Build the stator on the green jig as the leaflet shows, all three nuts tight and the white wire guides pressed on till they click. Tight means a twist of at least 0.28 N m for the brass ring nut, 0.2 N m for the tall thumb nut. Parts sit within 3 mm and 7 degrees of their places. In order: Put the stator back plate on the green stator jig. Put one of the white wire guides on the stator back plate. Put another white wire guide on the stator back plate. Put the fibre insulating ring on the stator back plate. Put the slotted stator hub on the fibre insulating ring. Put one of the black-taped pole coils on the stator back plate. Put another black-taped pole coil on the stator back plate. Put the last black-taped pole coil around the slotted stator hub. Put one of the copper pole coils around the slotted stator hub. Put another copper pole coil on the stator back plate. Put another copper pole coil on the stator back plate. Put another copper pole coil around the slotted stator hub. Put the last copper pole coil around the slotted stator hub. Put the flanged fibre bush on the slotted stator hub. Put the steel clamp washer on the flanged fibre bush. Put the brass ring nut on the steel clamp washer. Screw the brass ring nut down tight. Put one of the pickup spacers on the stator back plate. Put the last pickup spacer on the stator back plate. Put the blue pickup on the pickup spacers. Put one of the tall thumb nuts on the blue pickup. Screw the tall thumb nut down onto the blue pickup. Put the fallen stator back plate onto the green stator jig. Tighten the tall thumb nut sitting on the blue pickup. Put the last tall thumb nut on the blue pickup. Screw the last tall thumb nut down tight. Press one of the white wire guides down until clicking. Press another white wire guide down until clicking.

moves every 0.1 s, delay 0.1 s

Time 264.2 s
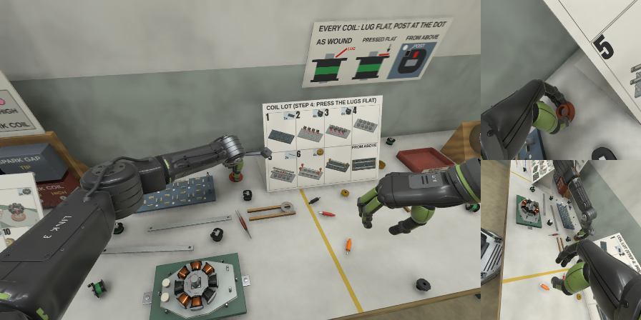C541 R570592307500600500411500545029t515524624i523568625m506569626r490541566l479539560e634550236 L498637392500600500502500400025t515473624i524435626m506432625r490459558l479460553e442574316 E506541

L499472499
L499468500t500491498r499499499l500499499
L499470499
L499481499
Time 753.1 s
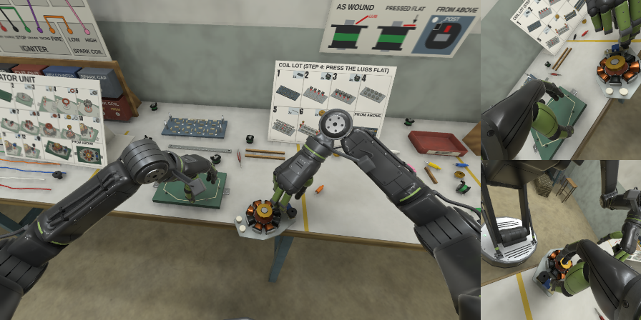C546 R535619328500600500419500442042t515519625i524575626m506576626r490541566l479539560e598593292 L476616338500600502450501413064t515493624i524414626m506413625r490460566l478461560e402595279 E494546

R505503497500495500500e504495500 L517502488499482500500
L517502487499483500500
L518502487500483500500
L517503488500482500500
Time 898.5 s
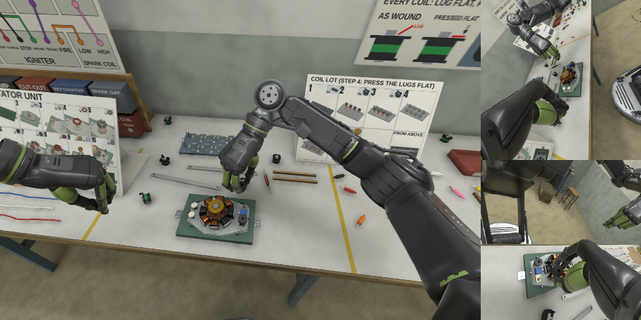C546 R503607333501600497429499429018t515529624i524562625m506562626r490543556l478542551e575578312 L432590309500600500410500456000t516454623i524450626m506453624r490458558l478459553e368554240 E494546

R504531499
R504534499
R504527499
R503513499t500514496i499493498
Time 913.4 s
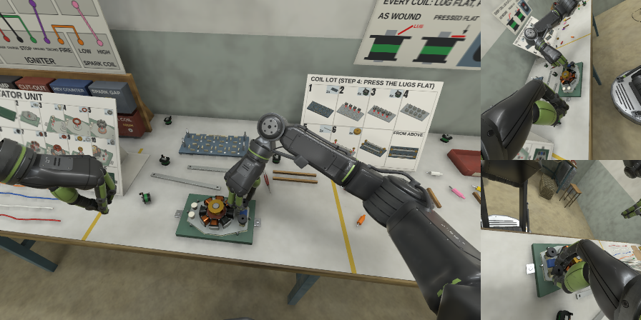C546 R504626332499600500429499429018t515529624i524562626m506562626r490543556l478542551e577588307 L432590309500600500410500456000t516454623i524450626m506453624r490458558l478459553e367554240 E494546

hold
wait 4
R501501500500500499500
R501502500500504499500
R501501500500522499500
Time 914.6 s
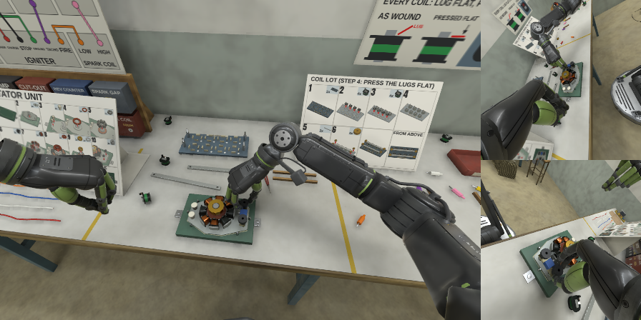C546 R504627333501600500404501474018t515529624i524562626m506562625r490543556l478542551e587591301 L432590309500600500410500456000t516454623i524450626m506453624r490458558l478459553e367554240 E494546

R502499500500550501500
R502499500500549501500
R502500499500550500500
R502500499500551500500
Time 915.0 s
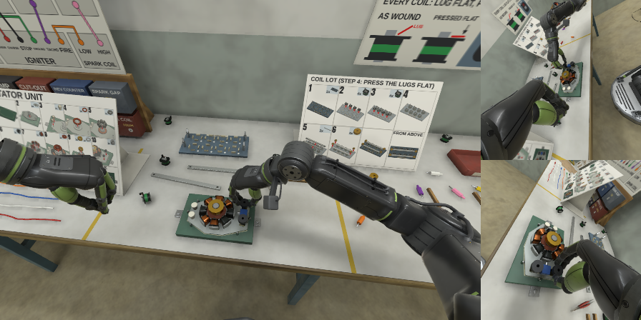C546 R504627333500600500412500548018t515529624i524562626m506562625r489543556l478542551e594595294 L432590309500600500410500456000t516454623i524450626m506453624r490458558l478459553e367554240 E494546

R502500500500552500500
R503500500500552500500
R503500499500549500500
R502500499500532500500
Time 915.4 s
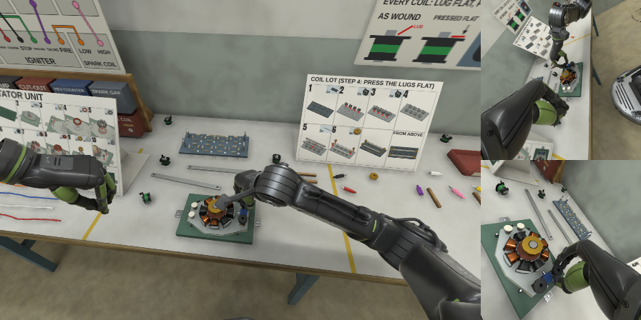C546 R505627333500600500472500596018t516529624i524563626m507562625r489543556l478542551e583605292 L432590309500600500410500456000t516454623i524450626m506453624r490458558l478459553e368554240 E494546

R502500499500512499500
hold
hold
Rt499513496
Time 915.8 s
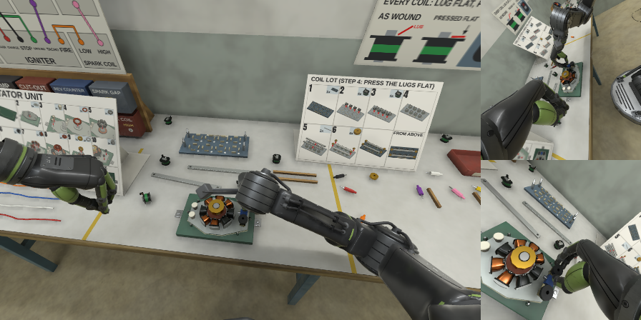C546 R505627333500600500501500600018t516529624i524563626m506562625r489543556l478542551e575608292 L432590309500600500410500456000t516454623i524450626m506453624r490458558l478459553e368554240 E494546

hold
hold
hold
hold
hold
hold
hold
hold
hold
hold
hold
hold
hold
hold
hold
hold
hold
hold
hold
hold
hold
hold
hold
hold
hold
hold
hold
hold
hold
hold
hold
hold
Rt498513497
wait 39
R500498500500498500500t499511497m500495498
R498497501500493500500t499505499i499497499m500498499e504494505
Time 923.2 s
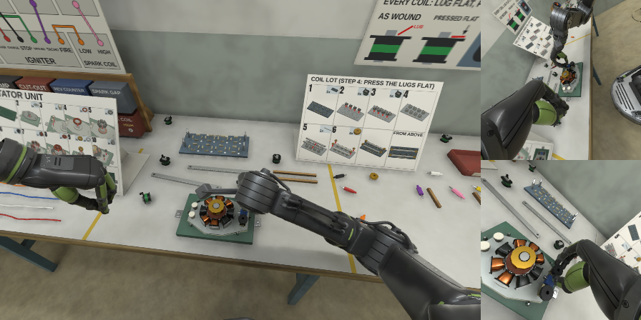C546 R505627333500600500500500600018t515529624i524562626m506562625r489543556l478542551e574608292 L432590309500600500410500456000t516454623i524450626m506453624r490458558l478459553e368554240 E494546

R498497501500474500500t500499500i500501500m500501500
R499497500500456500500t501498500i500504500m500503500
R499497499500448500500t501497500i500506500m500505500
R500498498501447501500t500495500i500507500m500508500r500498504l501498502
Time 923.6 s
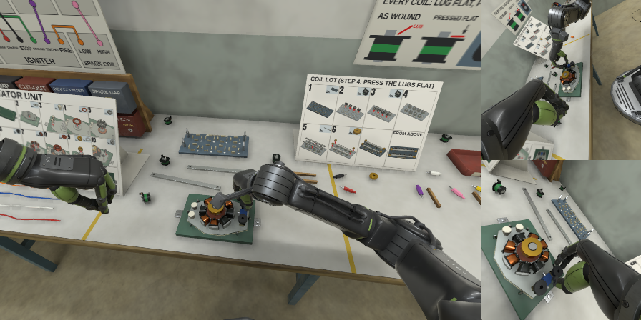C546 R504626333501600499456501590024t515526625i524565625m506564625r489543556l478542551e583604293 L432590309500600500410500456000t516454623i524450626m506453624r490458558l478459553e367554240 E494546

R501498498501448501500m500506500r500499503l500499503
R501497498500448501500t500499500m500503500r500498506l500498505
R500497499500449501500l500499504
R500498499500449501500r500500504l500500503
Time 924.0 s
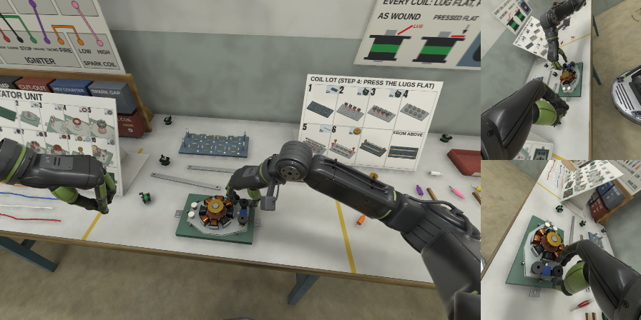C546 R504626333502600500405502532033t515522625i524570625m507571625r490541561l478540556e594594295 L432590309500600500410500456000t516454623i524450626m506453624r490458558l478459553e367554240 E494546

R501499499500448501500r500500502l501500502
R501499499500447501500r500500502l501500502
R500498498500446501500r500500502
R500498498500449500500t500505500i500496500m500496500r500499502
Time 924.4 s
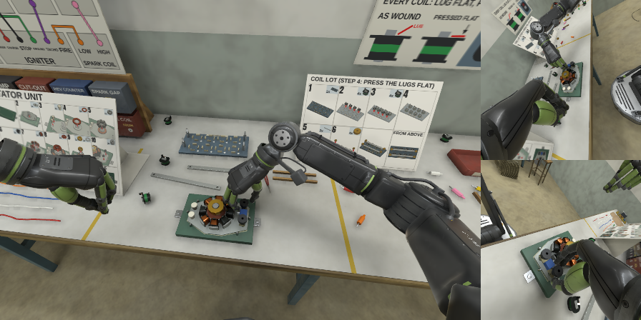C546 R504626332500600500411501454033t515523625i524570625m507571625r490541564l479540559e586588303 L432590309500600500410500456000t516454623i524450626m506453624r490458558l478459553e367554240 E494546

R501499499500465500500t500506500i500495500m500495500
R502500499500487500500t500506500i500494500m500495500
R502501499t499500500i500494500m500494500
R501501499500503500500i500494500m500495500
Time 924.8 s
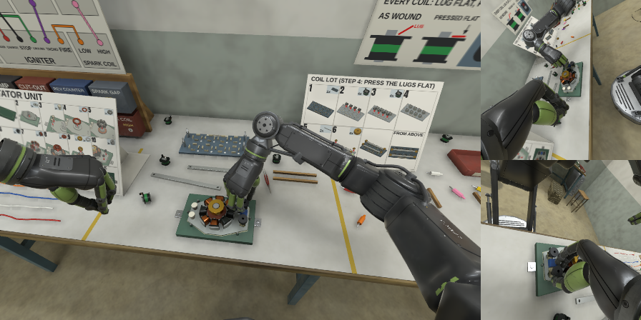C546 R505626332500600500437500422023t516527625i524565626m506565626r490540566l479540559e576585309 L432590308500600500410500456000t516454623i524450626m506453624r490458558l478459553e368553240 E494546

R500500499500520500500i500494500m500497500
R500499500500541500500m500500499
R501499500500551500500t501509498i499498499m500497499r500500499
R502499500500553501500t502515496i498496498m499494498r500500497l500500498
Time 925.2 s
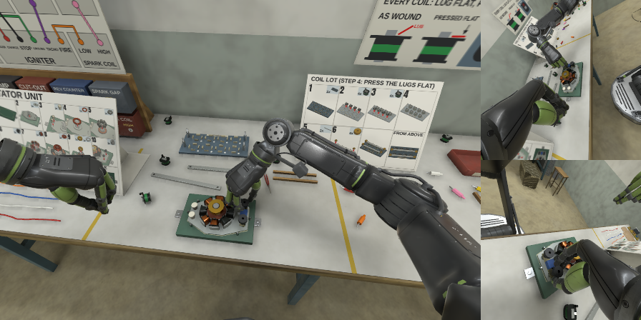C546 R504627332501600500411501454021t514525625i525560626m507563625r490540566l479540559e582588305 L432590309500600500410500456000t516454623i524450626m506453624r490458558l478459553e368554240 E494546

R501498501500552501500t503519495i498493497m499491497
R500498500500551501500t502516496r500500497l501500497e514516480
R500499500500551501500i498491497m500491496r500500497
R500499500500551501500r500500497l501501498e494522486
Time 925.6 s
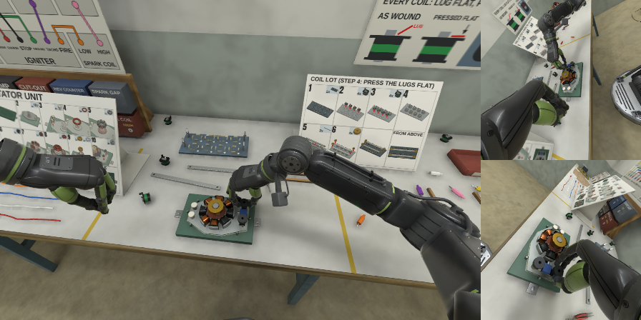C546 R504627332501600500405501531018t515528624i524561626m506562626r490540563l479540556e593593296 L432590309500600500410500456000t516454623i524450626m506453624r490458558l478459553e367554240 E494546

R500499500500552501500r500500497l500501498
R501499500500553500500
R501499500499554500500i499492497m500492497r500501497l500500498e464518504
R501499500499553500500t501515496m500493497
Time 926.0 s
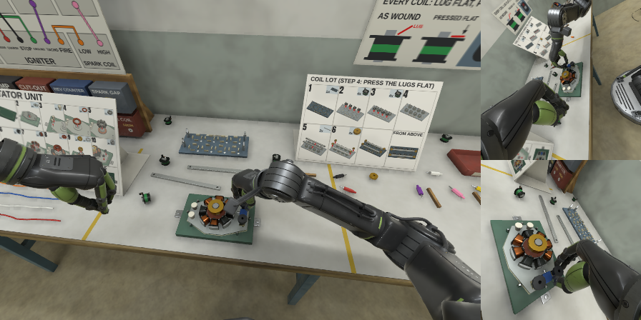C546 R504627333500600500456500590018t515528624i524561625m506562625r490540559l478541554e587603291 L432590309500600500410500456000t516454623i524450626m506453624r490458558l478459553e367554240 E494546

R501498500500538499500t501507498i499496499m500496499r500500499
R500497500500515499500t501500500i500501500m499500500r500499502l500500501
R500497500500487499500t501498500i500503500m500502500
R501498499500463499500t501497500i500505500m500504500r500500501e534484501
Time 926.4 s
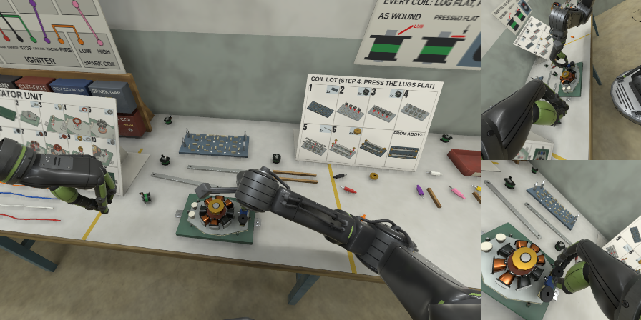C546 R504626333500600500495500600021t514526625i524561625m506562626r490540559l478541553e574607293 L432590309500600500410500456000t516454623i524450626m506453624r490458558l478459553e368554240 E494546

R501499498500450499500t500495499i500509500m500508499r500500502l500500502
R501499498500447500500m500507500
R501499498500447500500t500499500m500504500r500500502
R501499499500448500500t500502500r500500502l500500502
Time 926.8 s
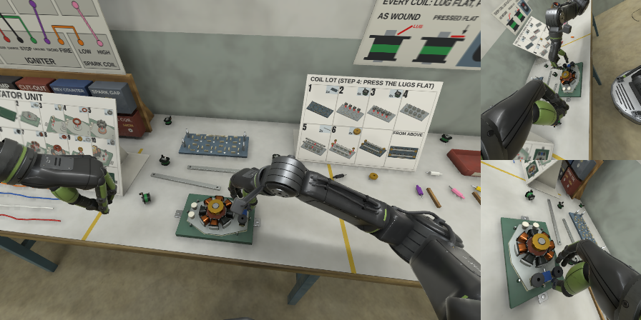C546 R503626333501600500430501571034t515521624i524570625m506570625r490539561l478541555e589599293 L432590309500600500410500456000t516454623i524450626m506453624r490458558l478459553e367554240 E494546

R501499499500449501500r500500502
R501499499500449501500t500501500r500500502
R502499499500449501500r500500502l500500501
R501499498500447500500
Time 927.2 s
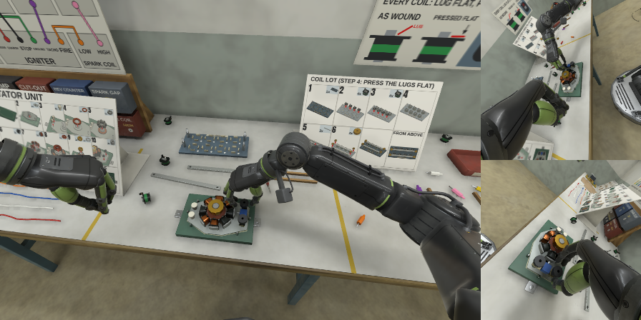C546 R504626333501600500400501501032t515523624i524570625m506571625r490539564l478540557e593591298 L432590309500600500410500456000t516454623i524450626m506453624r490458558l478459553e367554240 E494546

R501499498500447500500r500501502l501499502
R501499498500447500500
R501499498500457500500t500504500i500495500m500495500
R501500499499478500500
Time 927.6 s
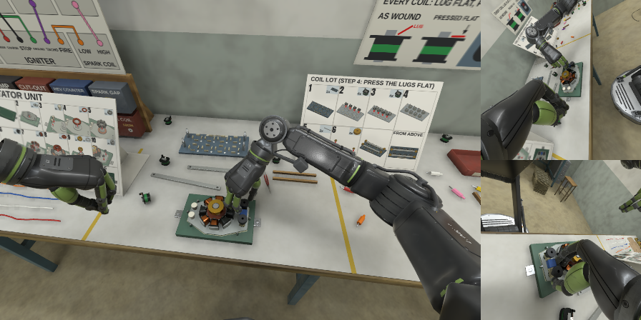C546 R504626332500600501429500430032t515523624i524570625m506570625r490540566l479540559e580586307 L432590309500600500410500456000t516454623i524450626m506453624r490458558l478459553e367554240 E494546

Rt500504500i500495500m500495500
R502500499500501499500t500499500i500495500m500495500
R501500499500512499500t500498500i500495500m500495500
R501500500500533500500i500495500m500495500
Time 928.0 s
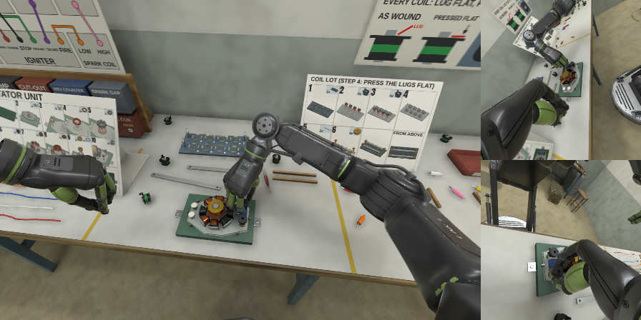C546 R504626332500600500435500424023t515525624i524563625m506563625r490540566l479540559e575585309 L432590309500600500410500456000t516454623i524450626m506453624r490458558l478459553e367554240 E494546

R501499500500548500500i500495500m500499500
R501498500500553501500t500503499i499499499m500499499
R501499501501553501500t501510498i499497498m500495497r500500498l500500499
R501499501500553501500t501515497i499495498m500492497r500500497l500500497e520516478
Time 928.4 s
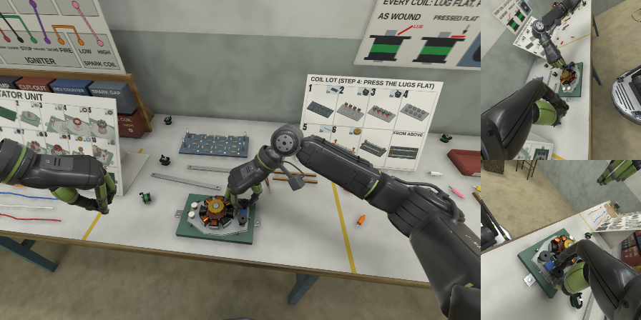C546 R504627332501600500401501484021t515526624i524560625m506563626r490540566l479540559e588589302 L432590309500600500410500456000t516454623i524450626m506453624r490458558l478459553e367554240 E494546

R501498501500552501500t501514497i499493498m500491497r500500497e508521480
R501498501501551501500i498492498r500500497l501501498
R501499501501551501500m499490496r500500497l501501498
R501499501500552500500r500500497l501501498
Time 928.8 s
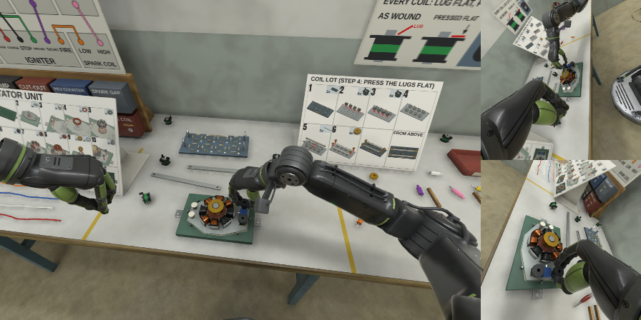C546 R504627333500600500419500559018t516528624i524560625m507562626r490540562l479540556e593597293 L432590309500600500410500456000t516454623i524450626m506453624r490458558l478459553e367554240 E494546

R502499501499553500500r500500497l500500498
R502499501500553500500e460517504
R502499500501547500500t500513496r500501497l500500498
R502499499501527500500
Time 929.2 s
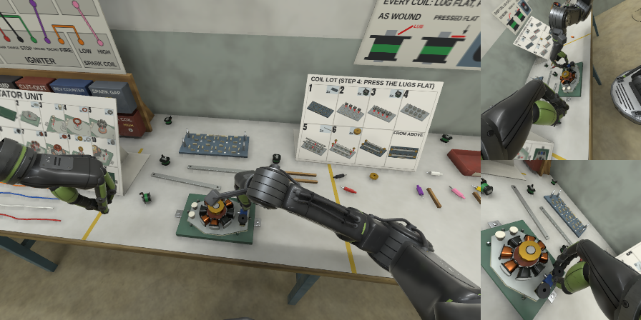C546 R504627333500600500485500599017t516528624i523559625m506562626r490540559l479540553e580605293 L432590309500600500410500456000t516454623i524450626m506453624r490458558l478459553e368554240 E494546

hold
R502499499r499501499l500501499
hold
hold
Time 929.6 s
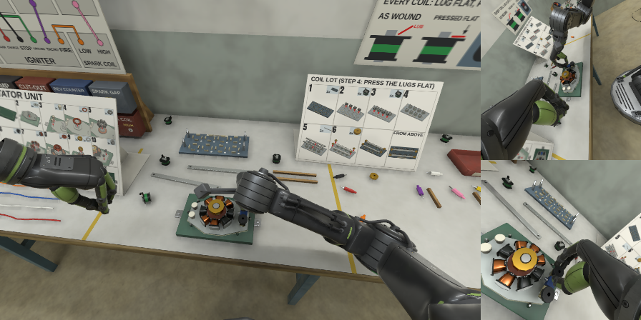C546 R504627333500600500500500600017t516528624i523559625m506562626r490542557l478542552e574608293 L432590309500600500410500456000t516454623i524450626m506453624r490458558l478459553e368554240 E494546

Rt499514496r500502499
hold
hold
hold
hold
hold
hold
hold
hold
hold
hold
hold
hold
hold
hold
hold
hold
hold
hold
hold
hold
Rt498513496
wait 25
R502498499499498500500t499507499i500497499m500496499
R501497500500493500500t500501500i500499500m500499500
R501497500500475499500t500498500i500502500m500502500
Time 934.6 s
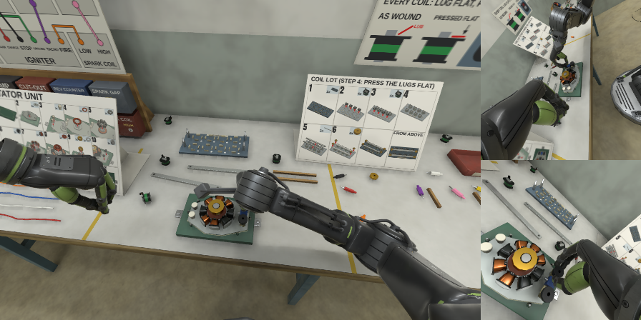C546 R504626333500600500498500600019t515527624i524559625m506562626r490543556l478542551e574608293 L432590309500600500410500456000t516454623i524450626m506453624r490458558l478459553e368554240 E494546

R501498499500456499500t500496500i500504500m500504500e540481501
R501498498500448500500t499494500i500511500m500509500r500499502l500499501
R501498498500446501500r500496503l500498504
R501498499500447501500t499500500i500506500m500504499r500499505l500499503
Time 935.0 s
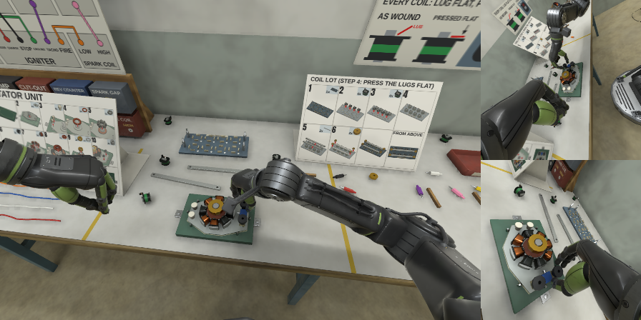C546 R504627333502600499439502579031t515522624i524567625m506569626r490542557l478541552e587601293 L432590309500600500410500456000t516454623i524450626m506453624r490458558l478459553e367554240 E494546

R500497499500448501500m501500499r500499503l501499506
R500498499500449502500t500503500r500500502l501499504
R501498499500449502500r500501504l501499503
R501498499500448501500r500501504l500500502
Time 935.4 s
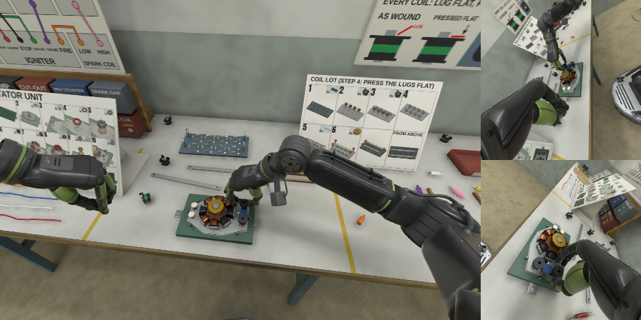C546 R504627333502600500401502513032t515523624i524571625m507570625r490541561l479539558e594591297 L432590309500600500410500456000t516454623i524450626m506453624r490458558l478459553e367554240 E494546

R500498499500447501500r500500502
R500498499500447501500r500499501
R501498498500448501500t500503500i500496500m500497500r500499502
R501499498500465500500t500504500i500495500m500495500
